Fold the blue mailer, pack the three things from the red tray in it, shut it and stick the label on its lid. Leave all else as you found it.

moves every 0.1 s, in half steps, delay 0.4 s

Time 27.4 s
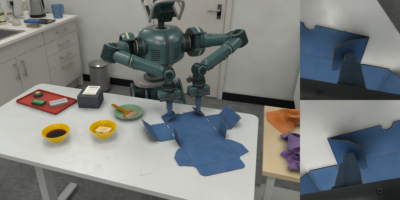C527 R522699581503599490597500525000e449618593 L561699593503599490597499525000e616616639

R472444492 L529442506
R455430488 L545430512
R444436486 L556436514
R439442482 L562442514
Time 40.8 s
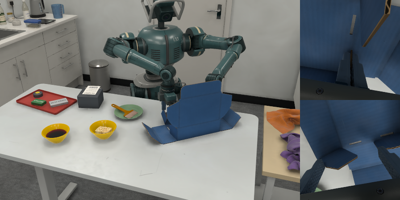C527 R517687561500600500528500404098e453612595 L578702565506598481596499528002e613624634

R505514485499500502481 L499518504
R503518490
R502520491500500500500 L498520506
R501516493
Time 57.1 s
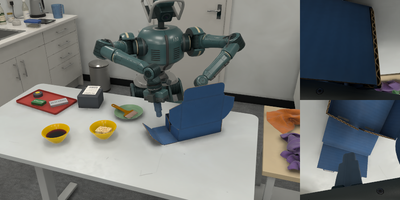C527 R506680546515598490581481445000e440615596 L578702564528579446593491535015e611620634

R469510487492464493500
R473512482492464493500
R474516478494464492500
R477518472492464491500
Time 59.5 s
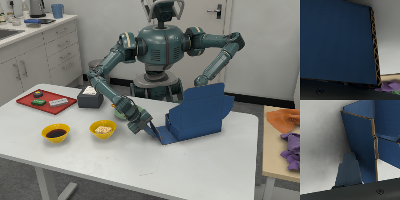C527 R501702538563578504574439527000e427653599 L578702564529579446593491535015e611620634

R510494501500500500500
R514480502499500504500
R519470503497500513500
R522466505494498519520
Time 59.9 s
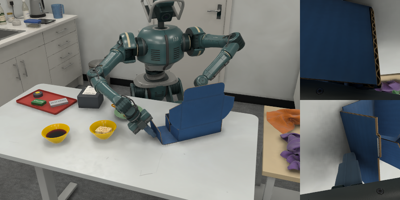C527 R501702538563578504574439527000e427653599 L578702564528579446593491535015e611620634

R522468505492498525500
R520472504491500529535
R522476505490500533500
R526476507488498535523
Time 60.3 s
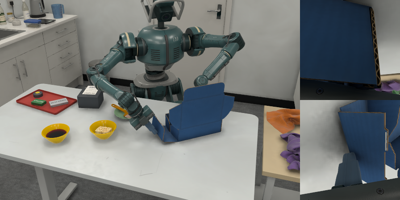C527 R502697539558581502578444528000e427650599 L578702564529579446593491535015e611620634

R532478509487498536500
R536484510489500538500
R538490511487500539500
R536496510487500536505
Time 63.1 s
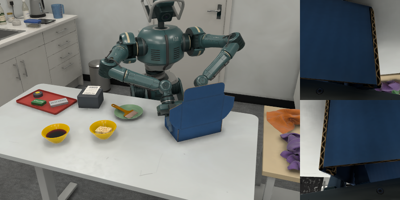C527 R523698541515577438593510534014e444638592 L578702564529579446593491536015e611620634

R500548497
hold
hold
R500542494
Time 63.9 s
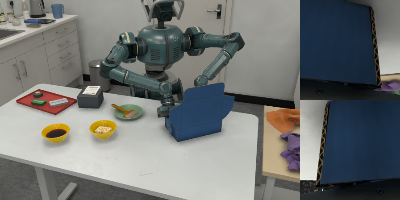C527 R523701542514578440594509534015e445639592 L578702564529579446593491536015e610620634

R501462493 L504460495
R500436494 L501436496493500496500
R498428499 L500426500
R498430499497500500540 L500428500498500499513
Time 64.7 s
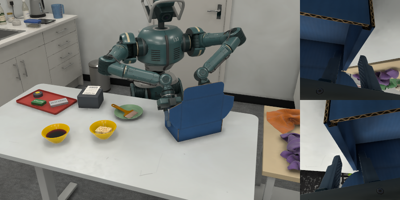C527 R523689541514577438594510534036e443634592 L579689563530578445593490536036e612613637

R418492540508536499540 L519490514503470521500
R418496540508536499534 L519494514502470523500
R417498542508536499500 L519496514502468523500
R417498542508538499500 L518498516502468523500e515500513
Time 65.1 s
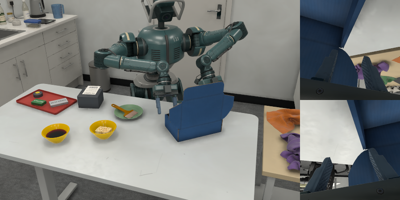C527 R514675545506579439597509521072e439626594 L581675565529580448588498547045e615606642

R417498542510538498500 L517496514503470521500e514498515
R417496542508536497500e448494529 L518494516503470521500
R415496543508536497500 L518496516502470523500
R417496542508538497500 L518496516502470523500
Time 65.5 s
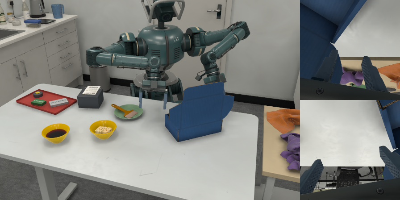C527 R496673554492582444600507496108e429625598 L585674568527586456575511566045e619607645

R419496541508536497500 L517496514503470524500
R417496542508536497500 L516494512503470524500
R417496542507536495500 L518494513502470523500
R418496543507536495500 L517494514503470521500
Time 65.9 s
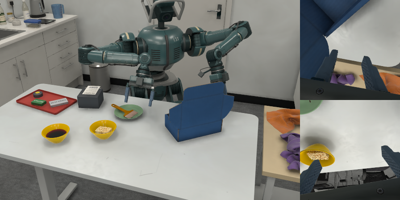C527 R479672563480586453595506470110e418624604 L588672572521590462555521581045e622607648

R418496543507538495500 L517494514503470521500
R419496541507536495500 L517494514502470523500
R418496540505536494500 L517494514502470523500
R417494542505536494500 L517494514503470521500
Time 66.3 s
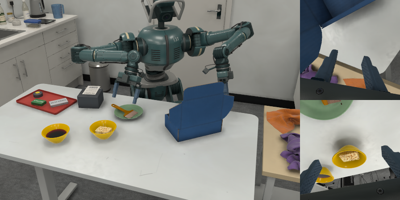C527 R461671572472589464584504446110e406626613 L592671575513594468532527591045e627609652

R417494542504536493500 L516494512503470521500
R418496543504536493500 L516494512502470523500
R418496543504536493500 L516492512502470523500
R419494541504536493500 L517492514502470523500e515502526
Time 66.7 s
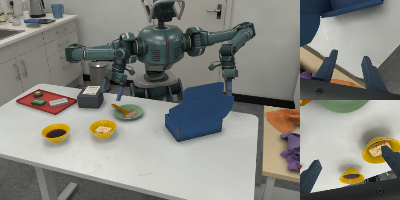C527 R443670581468592476567503426110e395629625 L595670578504596471506528596045e631611657

R418494540502536491500 L517492514502470523500
R418496540501536493500 L516492512502470523500
R419496541501536493500e486510575 L516492512503470521500
R419494541502536494500e490500573 L516494512503470521500
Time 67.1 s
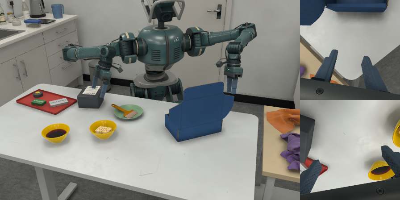C527 R426669591469594486546502411110e387634641 L599668580495596473480526595045e635613661

R418494543501536493500e495494573 L516492512502470523500
R417496542499536492500e497488577 L516492512502470523500
R418496543499536492500e503472576 L516492512502470523500e508506515
R418496543498536493500e507460575 L516492512502470523500e514512530
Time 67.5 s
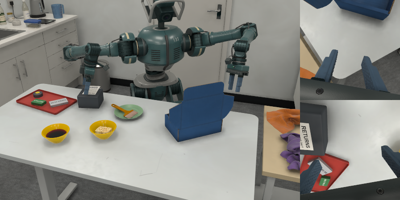C527 R409668599473596495520501402110e383639658 L602666583486595472456519588045e638614667

R419496541498536493500e512450566 L519490511502470523500
R423494537498532493500e514448557 L516492512501472520500
R451496524498520496500e511464533 L510494506502482513500
hold
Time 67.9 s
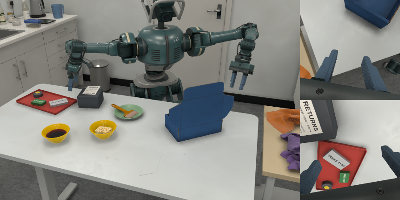C527 R391667609479598502494501400110e382636674 L606665586477592469435509575045e641616673

hold
hold
R500500500
hold
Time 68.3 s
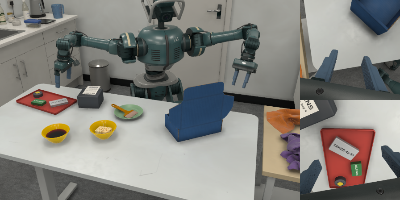C527 R378666615483599504475500403110e385627686 L608663588471589465423500564045e643618679

hold
R499500502 L499500502
hold
R499500502500502500500
R500500500
hold
R498506506500490500470e504492511
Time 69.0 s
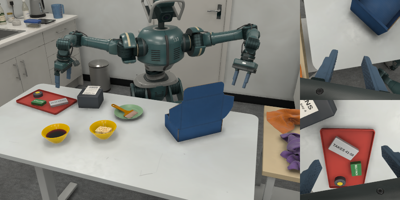C527 R378666615483598504475500403110e385626686 L608663588471589466423500564045e643618679

R490516518500476500500e511482530
R485522527500466500500e515486544
R485524529500462500500
R485524529500460500500
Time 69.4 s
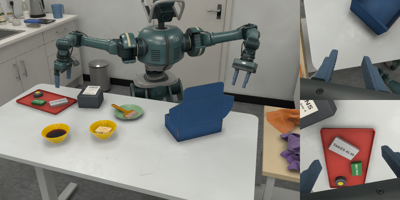C527 R378666615483598504475500403110e385626686 L608663588471589466423500564045e643618679

R484524531500460500500
R484524531500460500500e516518540
R485524529500462500500e514528536
R485524529500462500500e515526534
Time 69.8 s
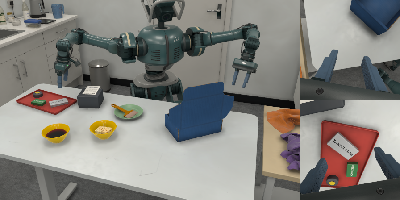C527 R376670620482598500496500400082e387624694 L608663588471589466423500564045e643618679

R485524529500462500500
R489518522500470500500
R494508510500484500500
R499502502
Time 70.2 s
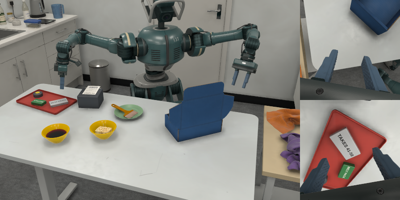C527 R372675626483598495525500403080e391628703 L608663588471589466423500564045e643618679

hold
hold
R488544495
R478586489e490518487
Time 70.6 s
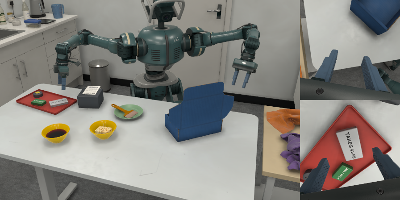C527 R370679631484598492545500411080e394630708 L608663588471589466423500564045e643618679

R474598488e487524478
R478582489e489522482 L500500500
R484564491e490518484
R487548494500498500500
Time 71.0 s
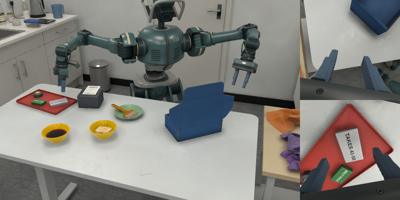C527 R368685630484598492545500411080e393630708 L608663588471589466423500564045e643618679

R493526496
hold
R500500500
R500500500500500500493
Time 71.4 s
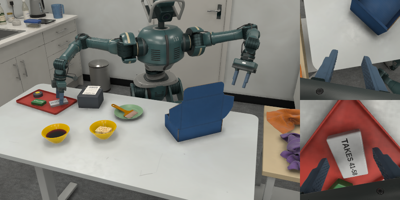C527 R364701628485598492545500411080e391635704 L608663588471589466423500564045e643618679

hold
hold
R500498500500500500493
hold
R500500500500500500493
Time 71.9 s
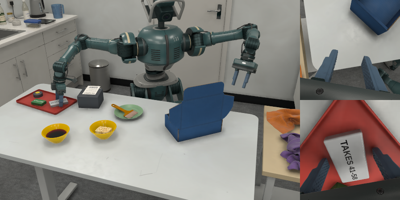C527 R363704627485598492546500411076e390636703 L608663588471589466423500564045e643618679

hold
R500500500500500500493
hold
R500500500500500500493
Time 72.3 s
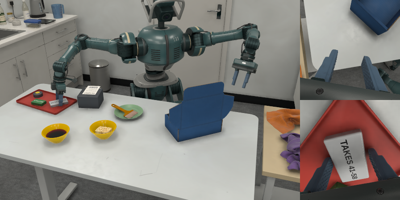C527 R363703627485598492546500411062e390636703 L608663588471589466423500564045e643618679

R500492500
R503456503
R507414504500500500504e508482515
R516394500e506482511
R526400491500496500500e502482501
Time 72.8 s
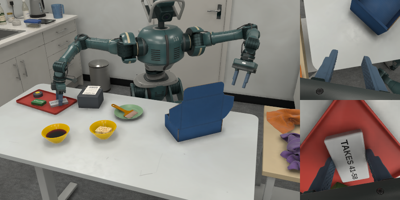C527 R363704627485598492546500411056e390636703 L608663588471589466423500564045e643618679

R550430472500488500500e493488486
R576464455500482500500
R591488444502478501500
R594498443500478500500
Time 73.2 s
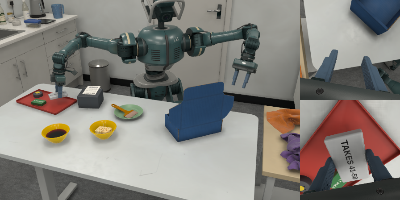C527 R365689628485598492546500411056e391632705 L608663588471589466423500564045e643618679

R594500443498478499500e478502439
R594500443498478499500e478506431
R595502445501476498500e477506425
R597502449500476500500e482504416
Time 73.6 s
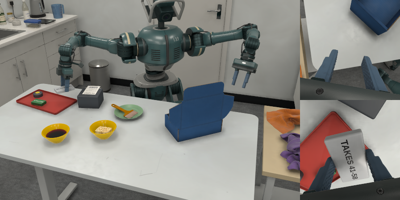C527 R379679619485598490556500417056e389630699 L608663588471589466423500564045e643618679

R597500452500476500500e486508412
R600500451498476499500e490510407
R600500454500476497500e498514398
R600500454500476500500
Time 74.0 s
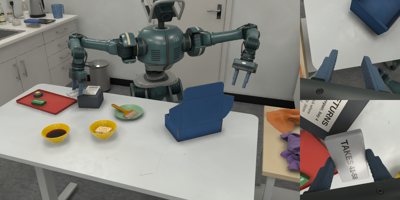C527 R399679607487598488569500428056e384631685 L608663588471589466423500564045e643618679

R600500454500476500500
R600502454500476500500
R600500454498474499500
R599500456498474499500
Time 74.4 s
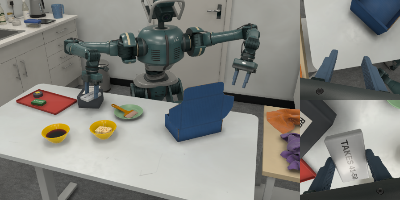C527 R420679597490598486581500441056e382633665 L608663588471589466423500564045e643618679

R601500460498476499500
R604500465500476500500
R607500468500474500500
R607500471500474500500
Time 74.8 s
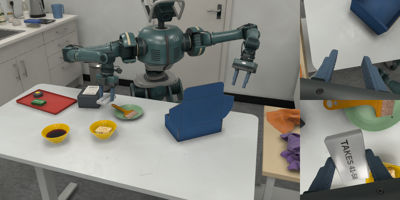C527 R442679587492598484590500456056e387636641 L608663588471589466423500564045e643618679

R606500472498474499500
R606500472498474499500e578502430
R604500471498476499500
R607498471500476500500
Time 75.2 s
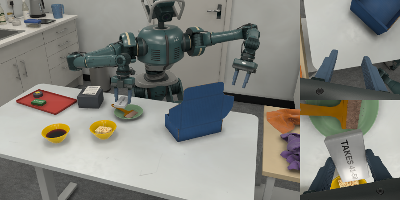C527 R464679579495598483596501474056e400639619 L608663588471589466423500564045e643618679

R606500469500474500500
R604500468498474499500
R602500464500474497500
R601500460498476499500
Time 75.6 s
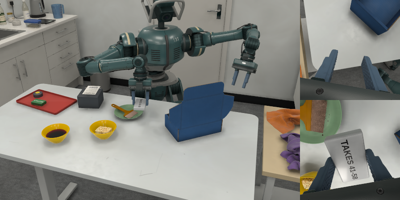C527 R486680573498598482600500492056e417641604 L608663588471589466423500564045e643618679

R600500457498476499500
R602500456498476499500
R602500456500476500500
R593500459498476499500
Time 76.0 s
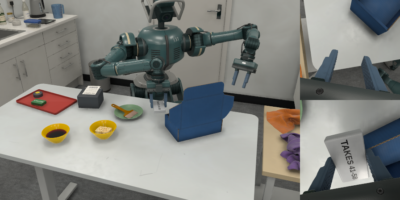C527 R509680566502599483599500511056e437641594 L608663588471589466423500564045e643618679

R558498473
R519498490498496499500
hold
hold
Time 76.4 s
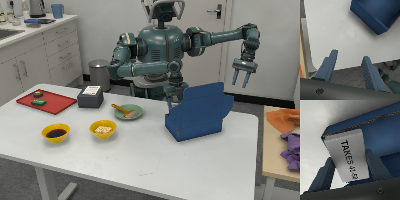C527 R530680557505599484596500528056e458639591 L608663588471589466423500564045e643618679

R498542496500500500490
R500582494
R498596493
R500580494
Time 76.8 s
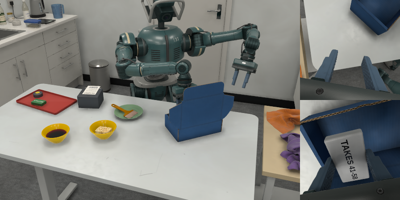C527 R538680554506598484594500534056e466638591 L608663588471589466423500564045e643618679

R500564497
R501546498500500500510
R500526500500500500509
hold
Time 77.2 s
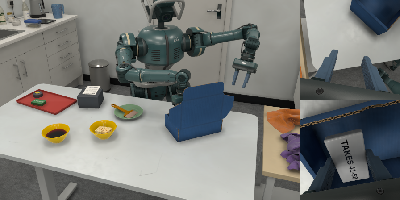C527 R538693553506598484594500534055e466645591 L608663588471589466423500564045e643618679

hold
R500496500
R500474500
R500452503
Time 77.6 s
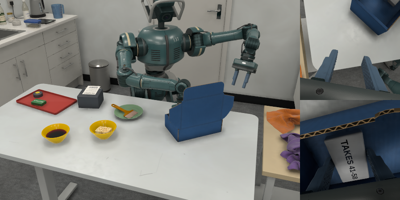C527 R538704552506598484594500534064e466649592 L608663588471589466423500564045e643618679

R499440504
R496438505500500500513
R482428508500504500500
R462422520500508500500
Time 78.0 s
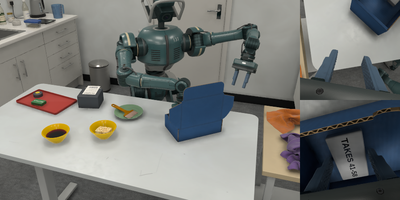C527 R538700552506598484594500534064e466649592 L608663588471589466423500564045e643618679

R432444533500514500500
R410476544500520500500
R399496550502522501500
R397500552503522500500
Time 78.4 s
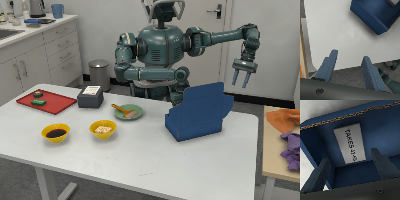C527 R535686554506598483595500533077e464642591 L608663588471589466423500564045e643618679

R397500552503522500500
R396500550502524501500
R394500546502524501500
R392500539502524501500
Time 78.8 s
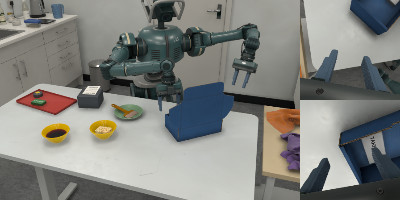C527 R517680564504598482598500519077e446639592 L608663588471589466423500564045e643618679

R390502529502524501500
R387502524502524501500
R388500522500524500500
R388500522500524500500
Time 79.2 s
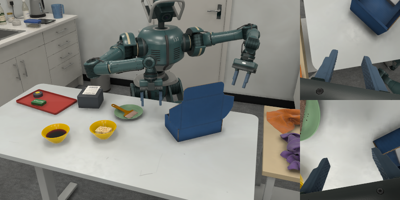C527 R495680574501598482600500503077e425640599 L608663588471589466423500564045e643618679

R390500521502524501500
R388500520502524501500
R388500520502524501500
R388500522502524501500
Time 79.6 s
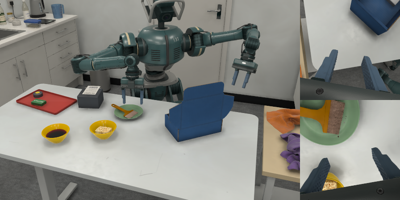C527 R471680579498598482599499485077e405640613 L608663588471589466423500564045e643618679

R393498529500522500500
R395498539500522500500
R402498553500522500500
R408498564502522501500
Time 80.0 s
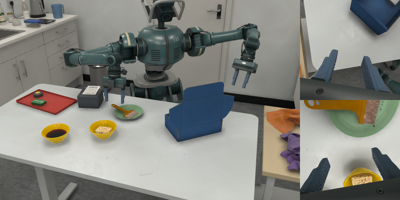C527 R447680583494598483595500468077e391638633 L608663588471589466423500564045e643618679

R412498569502520501500e493486621
R412500572500520500500e505492623
R413500573500520500500e515492621
R413498573502520501500e523490615
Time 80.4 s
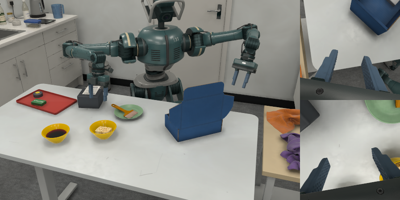C527 R425680593492598484588499453077e383633656 L608663588471589466423500564045e643618679

R412498572502520501500e529496607
R412498572500520500500e536500597
R413498573500518500500e539502586
R413498570502518501500e538500575
